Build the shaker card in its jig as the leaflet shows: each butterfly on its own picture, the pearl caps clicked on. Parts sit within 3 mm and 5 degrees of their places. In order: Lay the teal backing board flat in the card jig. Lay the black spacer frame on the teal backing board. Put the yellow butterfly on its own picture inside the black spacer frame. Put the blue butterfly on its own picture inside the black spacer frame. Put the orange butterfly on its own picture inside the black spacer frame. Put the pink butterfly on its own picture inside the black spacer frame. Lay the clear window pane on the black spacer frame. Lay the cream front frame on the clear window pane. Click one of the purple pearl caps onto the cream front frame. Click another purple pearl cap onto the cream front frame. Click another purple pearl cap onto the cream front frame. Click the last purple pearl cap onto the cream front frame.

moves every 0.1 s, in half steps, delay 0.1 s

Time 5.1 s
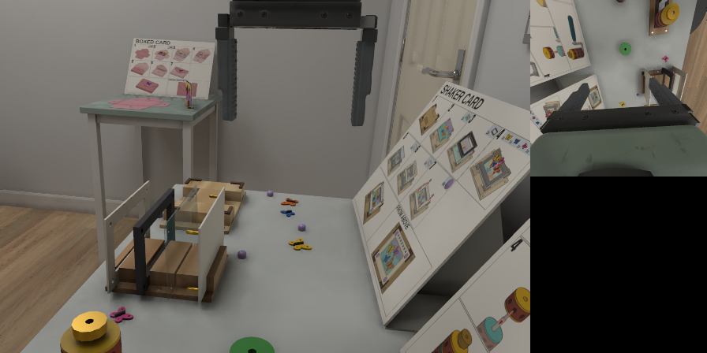C518 R508520353503600496401504515110e420441335

hold
R500494500
R500480500e500482500
R500468500e500464500
R500466500e500462500
R500478500e500474500
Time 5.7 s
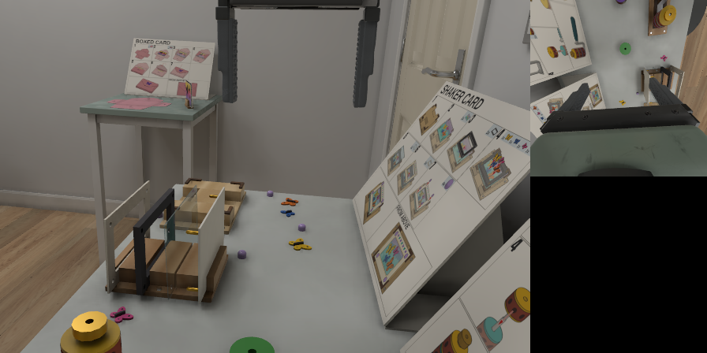C518 R508514353503600496401504515110e420437335

hold
hold
hold
hold
hold
B502500500
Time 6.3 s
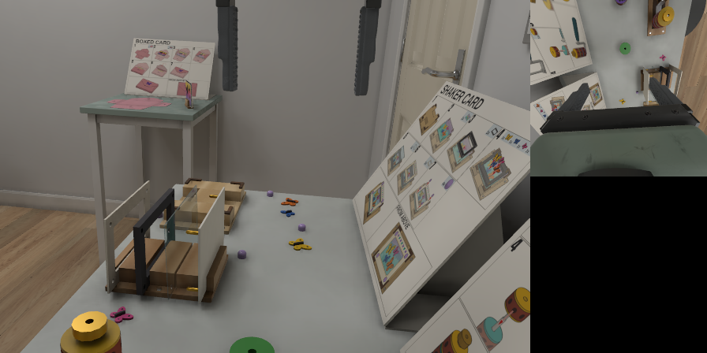C518 R508513353503600496401504515110e420434335

B510500500
B517500500
B517500500
hold
hold
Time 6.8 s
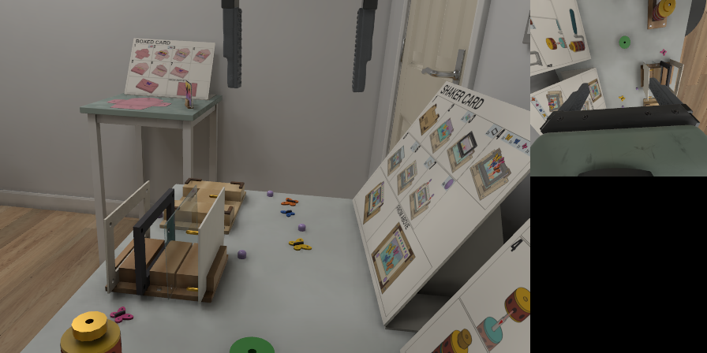C518 R508513359503600496401504515110e421434340

hold
hold
hold
R496504501502504499500
R493508504503508497500
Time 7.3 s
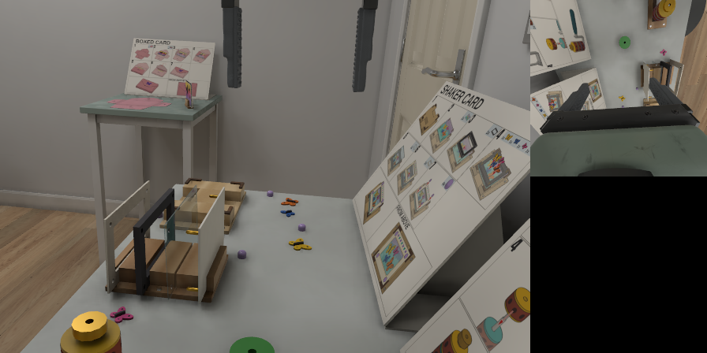C518 R508513359503600496401504515110e421434341

R487514506506516492500
R481520509509524489500
R477522510511530488500
R475524511511532488489
R475524511511530485500
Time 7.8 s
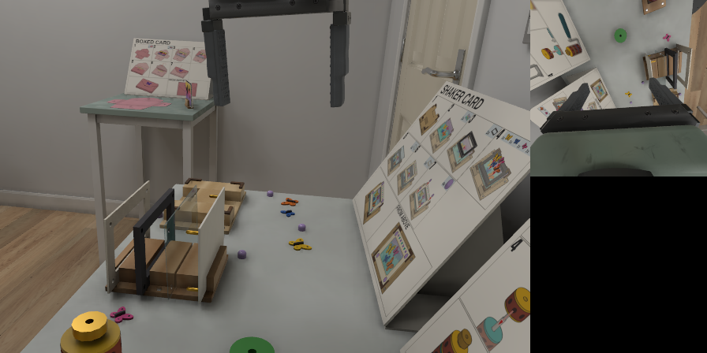C518 R504517361510599501406509533110e415431339

R475524511511530485474
R475524511512532487500
R475526511512532487470
R475524511511532488500
R475524511511530488483
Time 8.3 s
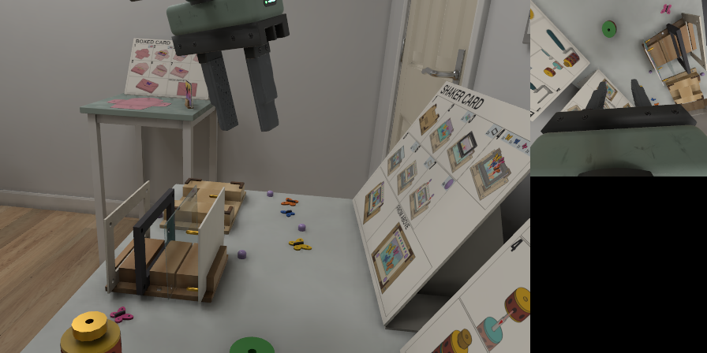C518 R497525364526596507424516563043e405428338

R475524511511530485500
R477524510511532485500
R477524510511532488500
R477524510511532488500
R475526511512532487500
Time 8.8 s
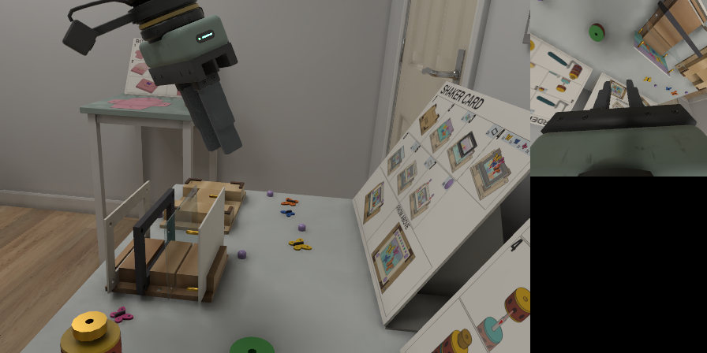C518 R490531367540591507449516584027e398426336

R475526511511532485500
R478524511509530486500
R478522511511530488500
R478522511511530488500
R477522510511530488500
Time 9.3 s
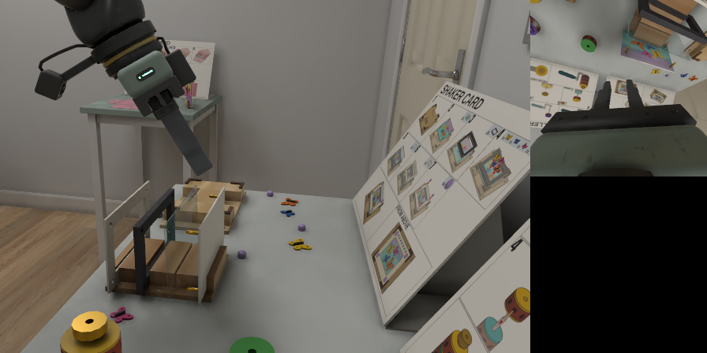C518 R485537370552586503474513596027e395426338

R478524509512530487500
R478526509512530487500
R482528510511528488500
R488530508509526489500
R494528502506518492500
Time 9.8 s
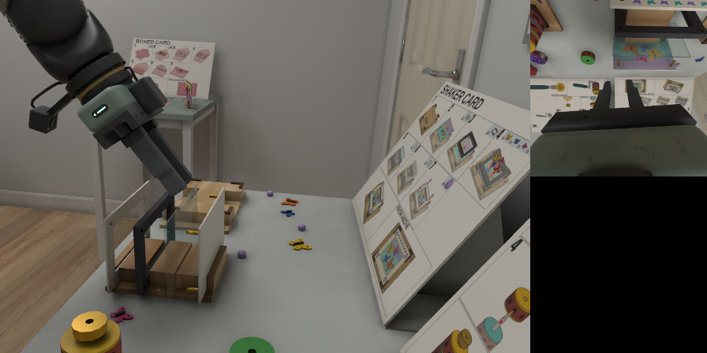C518 R478544372561579496502504600027e396427344

R497522500505510496500
R500512500503506497500
R500504500
hold
hold
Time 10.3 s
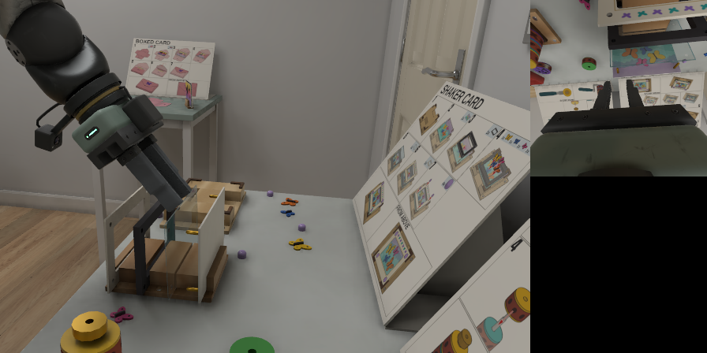C518 R478549373564576492512500599027e399428349

R500502500
R502506499
R502510499500500500497
R504520499
R507528499
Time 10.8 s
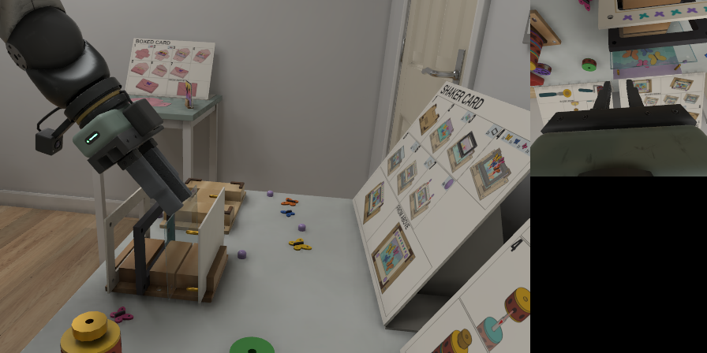C518 R478551372564576492512500599024e400429350

R508532501498500501496
R507532499
R509526498
R510520496
R507514499
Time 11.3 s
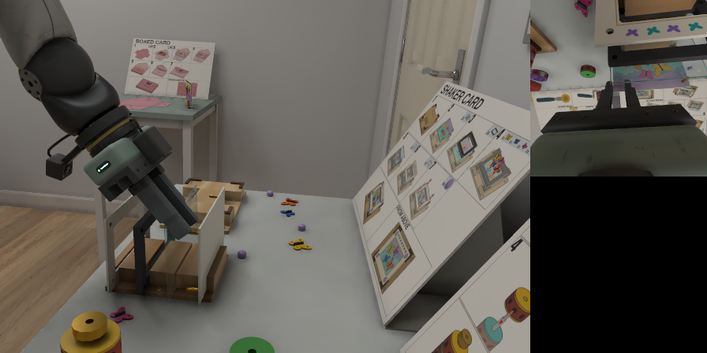C518 R480558372564577492512501599020e407432358

R506508500
hold
hold
R500498500500500500479
hold
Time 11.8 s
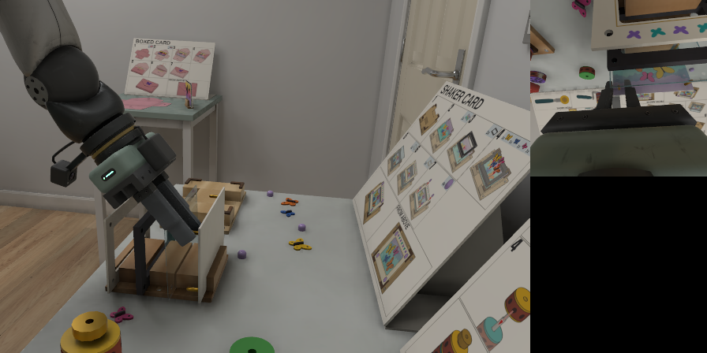C518 R481560372564577492512501599018e409434359

hold
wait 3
R500488500
R500474500
R500452500
R501436504501500502500
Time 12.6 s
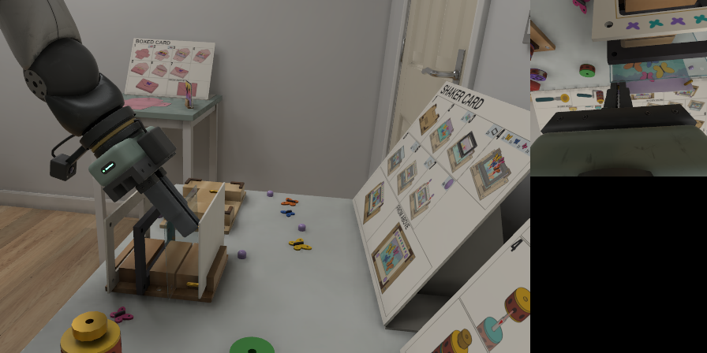C518 R481557372564577492512501599003e407432357

R506434513501500507500
R512442526502500514500
R519454539502500520500
R521466548503500524500e519502491
R522474555504500529500
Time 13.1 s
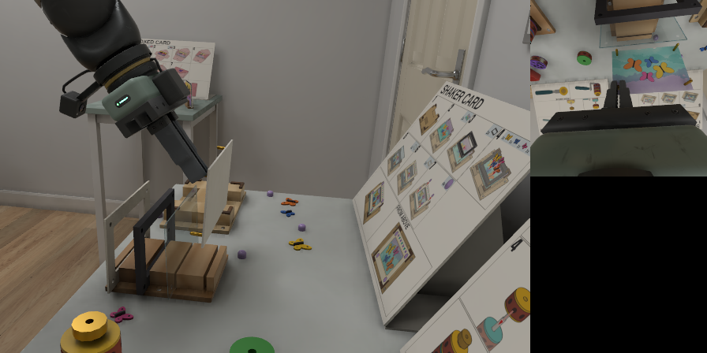C518 R484541377556582493512501599003e399428347

R523474560505500533500
R521474567505498536500
R518482566506498537500
R516490563506500537500
R513496560506500537500
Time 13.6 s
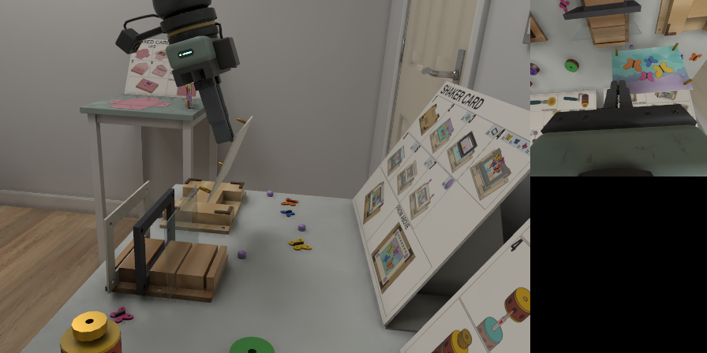C518 R489535392532595495512501599003e411431350

R511502557506500537500
R508506554505500536500
R507512553505500536500
R501522550505500536500
R497530545505500536500
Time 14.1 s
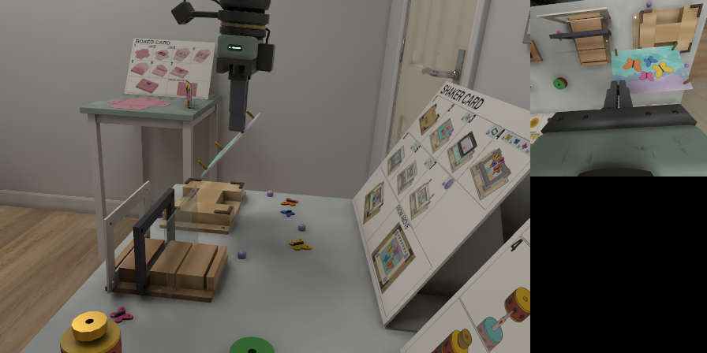C518 R492535410493600500512500599003e429443359

R494534545505500536500
R493538543505500536500
R489544542505500536500
R486550539506500537500e561582518
R481560536506500537500e558586518
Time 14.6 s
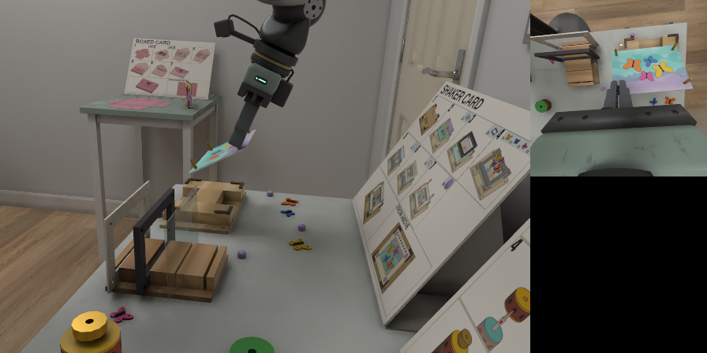C518 R490545422460592504511500599003e447461367

R478566533505502536500e554592516
R478566533503502534500e547596514
R483562526505500533500
R487556519505500527500
R491546511503500521500
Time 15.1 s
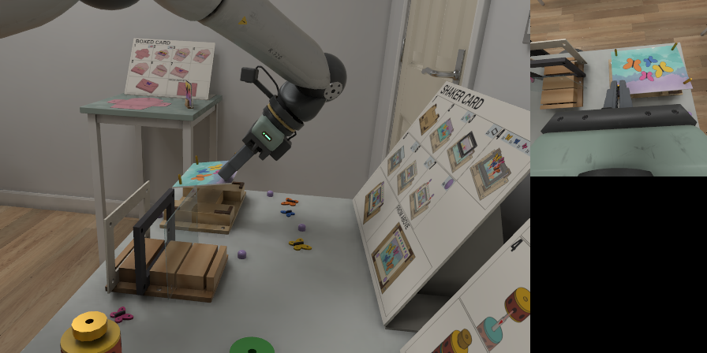C518 R485562431432573508511500599003e461486372

R495528504502500514500
R498516501501500507500
R500506500
hold
hold
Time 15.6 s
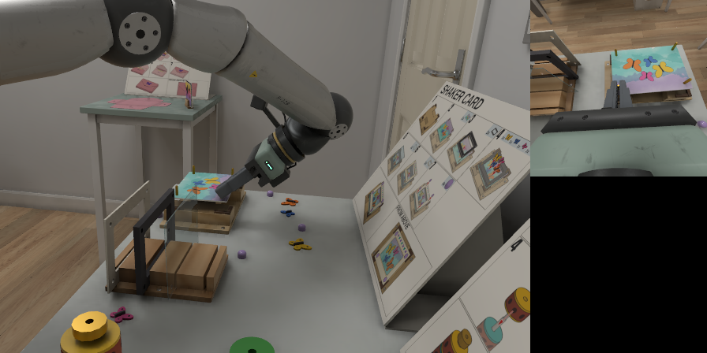C518 R484569432424564509511500599003e464498373

R500502500
R502506499501502502500
R502512499
R503516500503504500500
R501516502
R500514500
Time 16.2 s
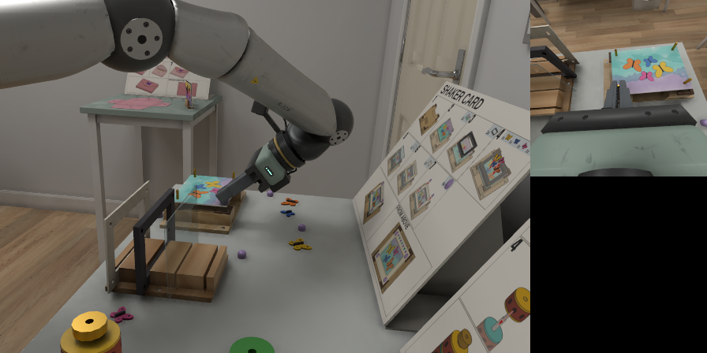C518 R484572432424564511513499599003e464499373

R500512500
R500508500
hold
hold
hold
R500502500500500500516
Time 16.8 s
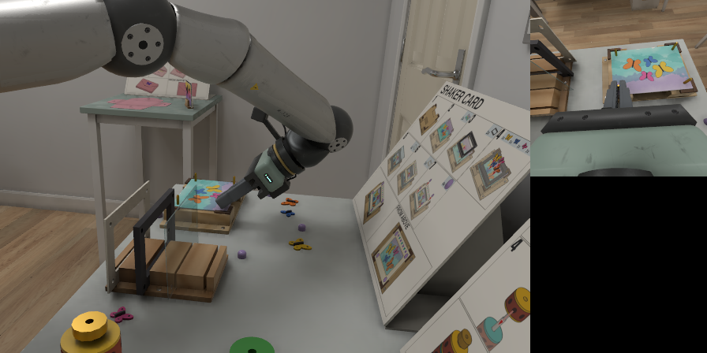C518 R484574432424564512514498599003e465501373

hold
hold
hold
R504496499499502498500
R507486499499504498500
R509472495497510497500
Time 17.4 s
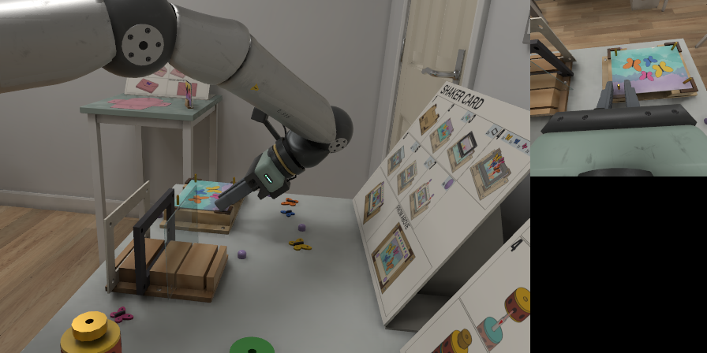C518 R485574432424564512514499599019e465501373

R508460488493516495500
R504456480492524494500
R495462473491530492500
R487466467488532492500
R484466466488532492500
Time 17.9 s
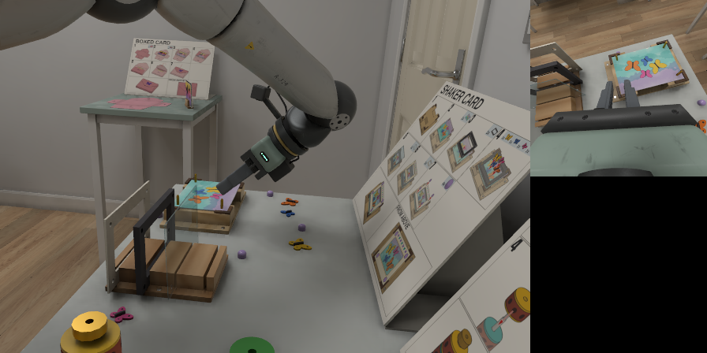C518 R486565429429568520529503596019e462484366

R482470465489532491503
R482472465489534491500
R482474465488534492500
R482476465488532492500
R482478465489532491503
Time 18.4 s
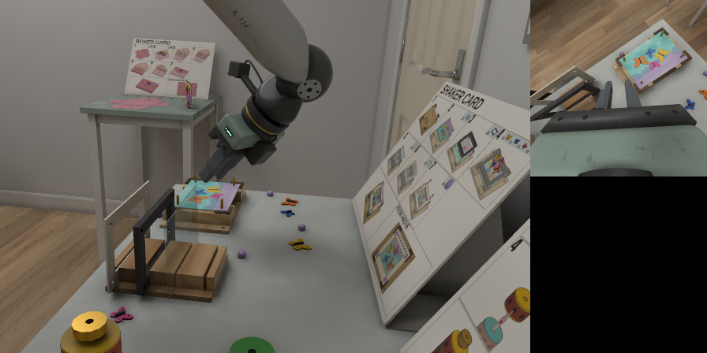C518 R481557420443576532558509581022e452461356

R482478465489534491500e449440470
R484480464488534492500
R482482465488532492500
R481484466488532492500
R482486465488532492500
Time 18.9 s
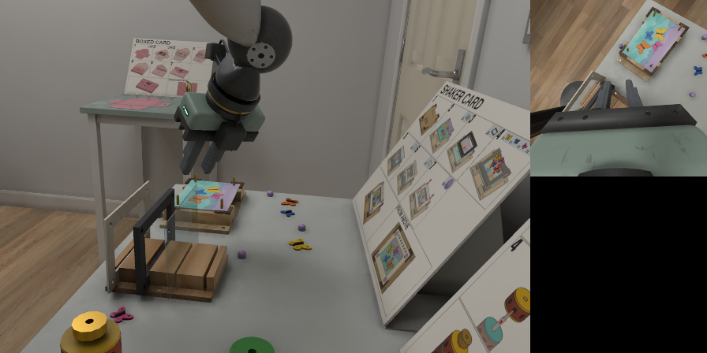C518 R476551409463584539583511555025e437445349

R482486465489532491500
R482488465489532491500
R482488465488534492500
R482492465488534492500
R481494466488532492500
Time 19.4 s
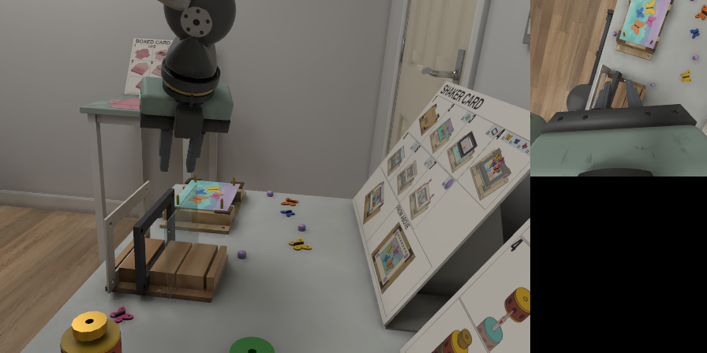C518 R471547399483591538597508525025e421434345

R482494465488532492500
R485500471488530492500
R487508477491528492500
R494514484492522494500
R496514493495512497500
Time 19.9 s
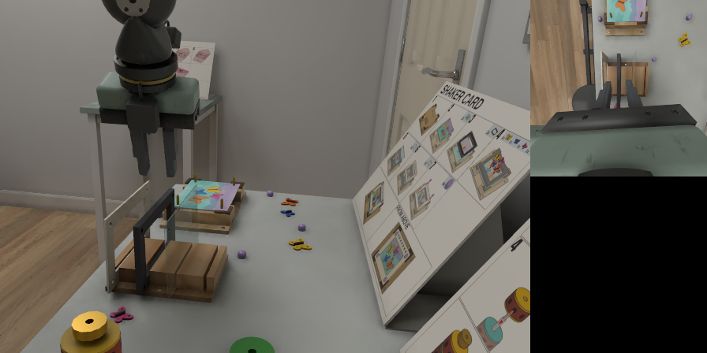C518 R467547391500595531600501495025e408429342

R499512498497506500500
hold
hold
R500500500
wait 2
R499508498
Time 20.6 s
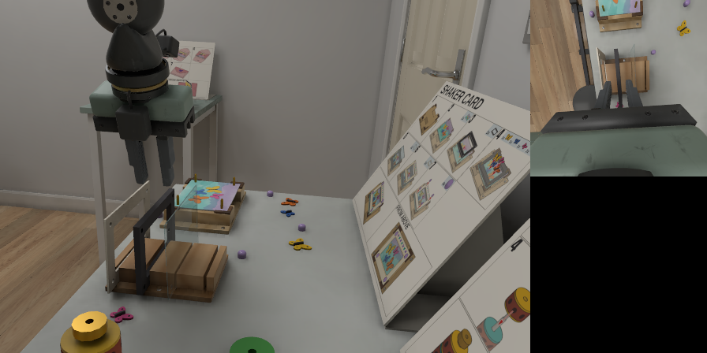C518 R466549390503596529599500488025e408429343

R499520498500500500495
R499532498
R499540498
R499540498
R499534498
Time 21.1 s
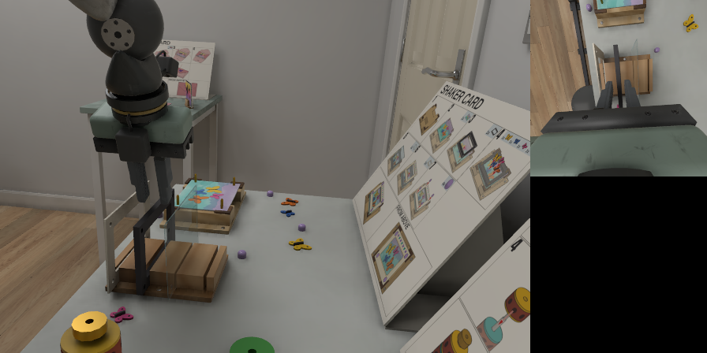C518 R466557389503596529599500488020e412431345

R500522500
R502512499
R500506500
hold
hold
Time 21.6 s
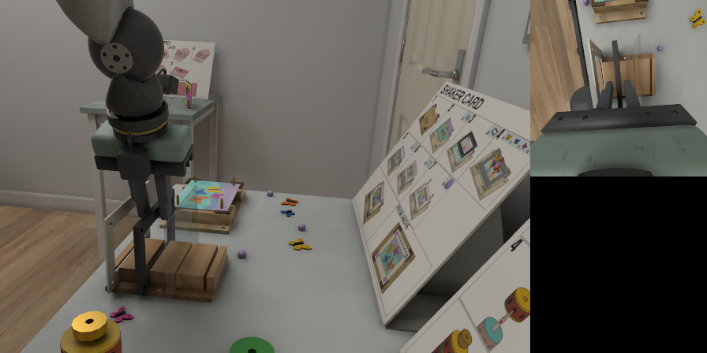C518 R466561389503596529599500488020e416433346

R500500500500500500479
hold
hold
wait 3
R500488500
R500472500
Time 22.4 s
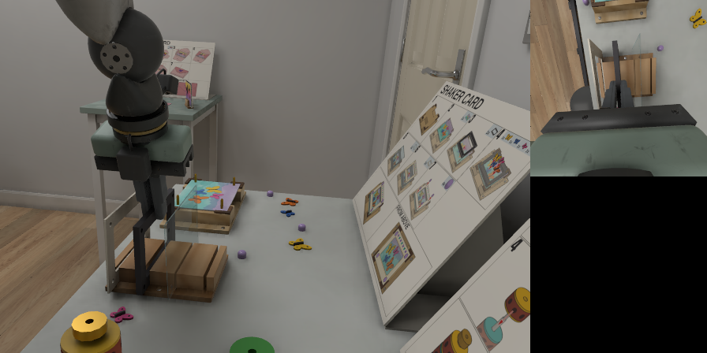C518 R466561389503596529599500488007e416433346

R500450500
R500434503499498498500
R501430513495492497500
R500438524492486497500
R502448538486480496500
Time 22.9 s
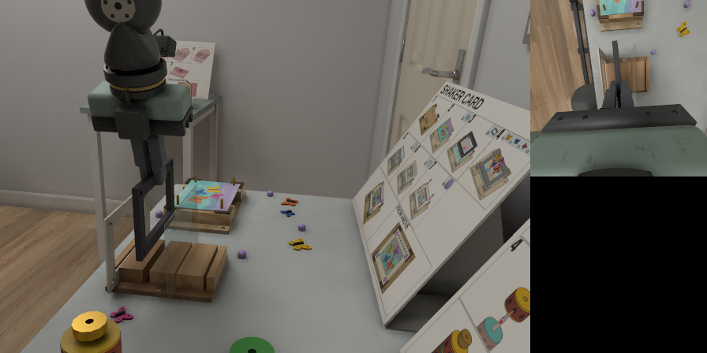C518 R466547390504596527600498491007e406429343

R501456547481474493500
R502466551479472492500
R503470548479470492500
R501478544479470492500e513508523
R502488538478472493500
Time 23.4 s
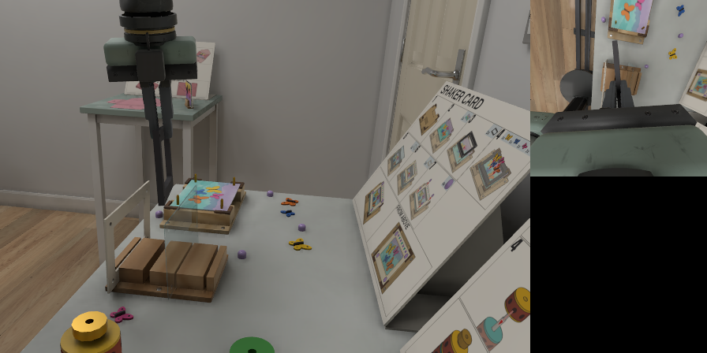C518 R466536402506599512598493516007e404429348

R502494533478472493500
R499498533478470493500
R501498531478472493500
R502498530476472494500
R501498528476472494500
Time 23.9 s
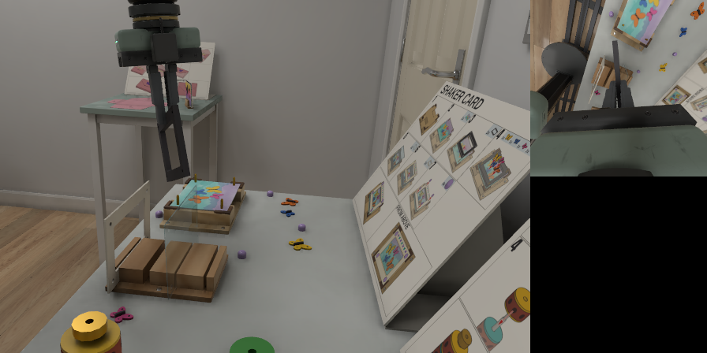C518 R467534412512599493590492543007e407432356

R501500531478472493500
R501502528476472494500
R501504526475472496500
R500508524475474496500
R500512521475474496500
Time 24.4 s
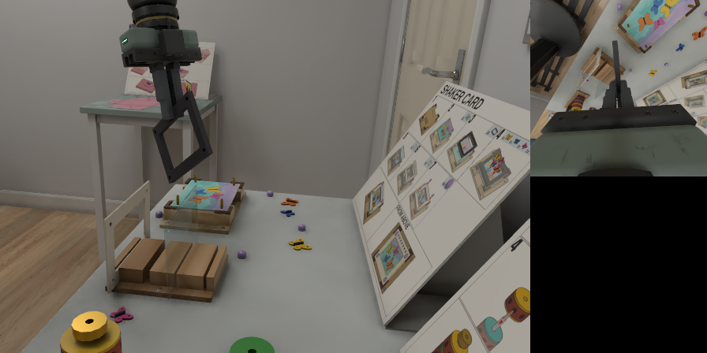C518 R467534419521594475575501567007e410437367

R502512520473474497500
R502512520473474497500
R500514521473474497500
R500514518473474497500
R502512520473474497500
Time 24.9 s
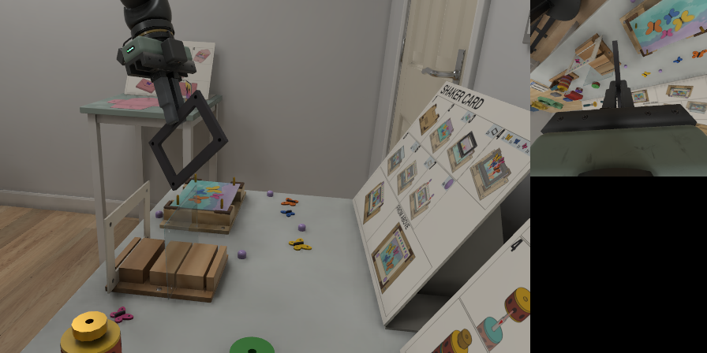C518 R467537425532585459556518581007e411444379

R500512521473474497500
R500512521473474497500
R502512520475474496500e502528533
R503512521475474496500
R503512521473474497500
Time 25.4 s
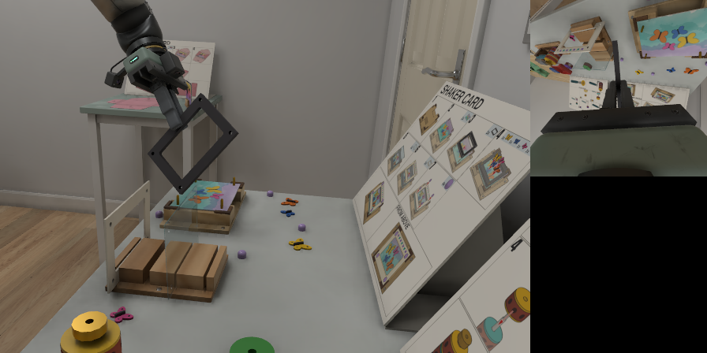C518 R467541431546572449536538585007e411452389

R500514521472476498500
R500518518470478500500
R500520516470478500500
R500520516470478500500
R502520514469478501500
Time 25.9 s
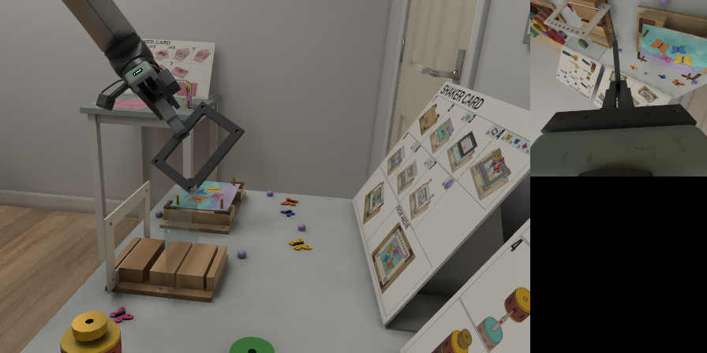C518 R468545436559557443518560578007e410460399

R503522516469480501500
R500522516470480500500
R500522516470478500500
R500520516467478499500
R502520517467478499500
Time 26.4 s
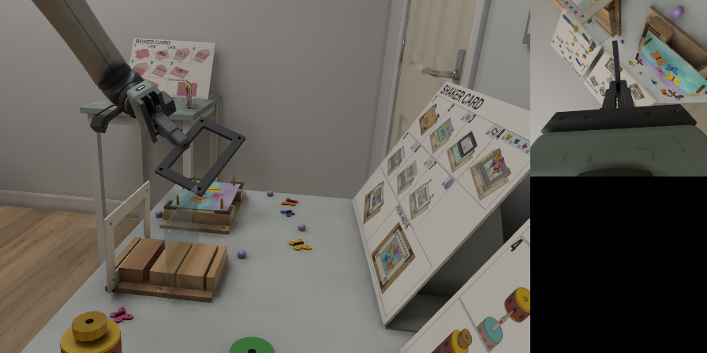C518 R468551441571540442504580560007e407470407

R500520518469478501500
R500520518469480501500
R500522518470480500500e495534518
R500522518470478500500
R502522517469478501500
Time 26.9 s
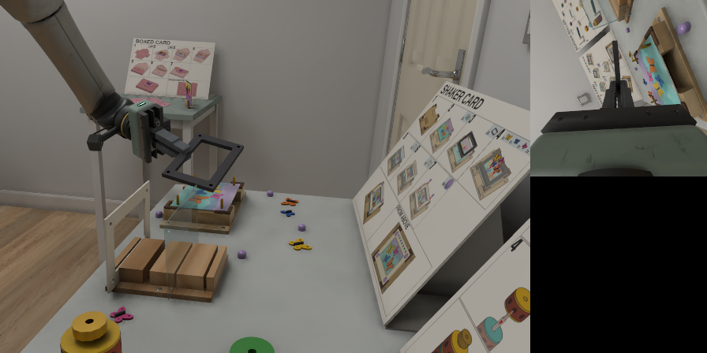C518 R468556446582523448494594533007e404480413

R499524517470480500500
R499528514473484500500
R501530510477486501500
R501524507486490502500
R498518501493494501500
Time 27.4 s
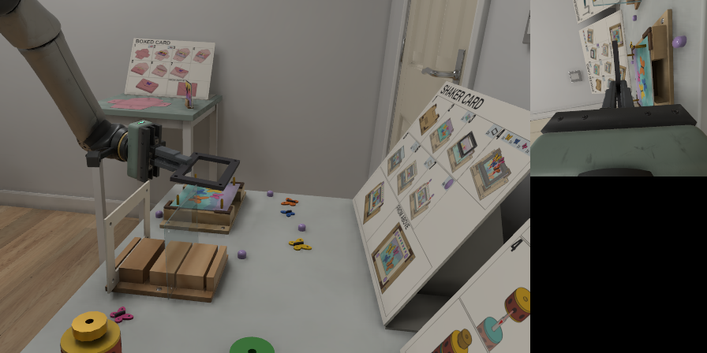C518 R468563450590511458490599505007e401488417

R500510500
hold
hold
hold
R500502500
R500506500
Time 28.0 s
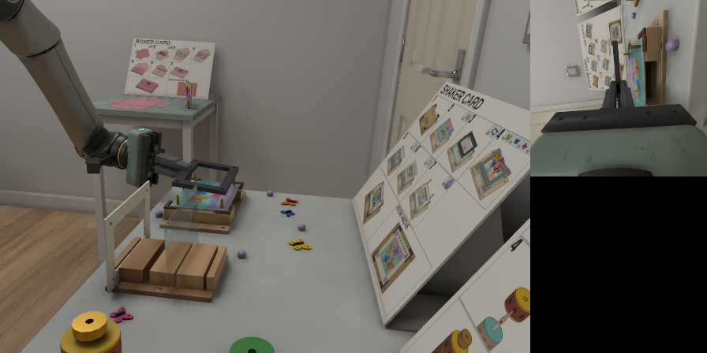C518 R468566450591510460490599502007e401490418

R498512501497500500500
R500514503
R500516503
R500518500
R500518500
